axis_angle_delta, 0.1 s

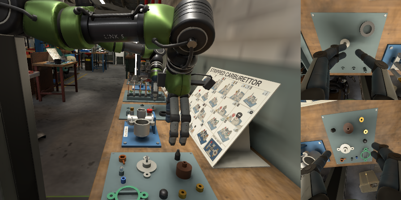R 481 -247 147, 0 0 -100, 0 -100 0, 99, tips 0 -59 145, 12 57 147, -12 57 147. L 485 255 82, 0 0 -100, -7 -100 0, 20, tips 0 19 146, 12 -19 147, -12 -18 146. Base. Camera 388 -641 331, 8 96 -28, 100 -7 6

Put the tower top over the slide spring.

right position: 0.0 0.0 0.0; rotation: -0.82 0.58 0.00 0.1; gripper: 9.9; thumb: 0.0 0.0 0.0; index: 0.0 0.0 -0.1; middle: 0.0 0.0 -0.1
left position: -0.4 1.9 -2.3; rotation: -0.69 0.71 0.16 0.1; gripper: 2.1; thumb: 0.0 0.0 0.0; index: 0.0 0.0 -0.1; middle: 0.0 0.0 0.0
base: 0.0 0.0 0.0
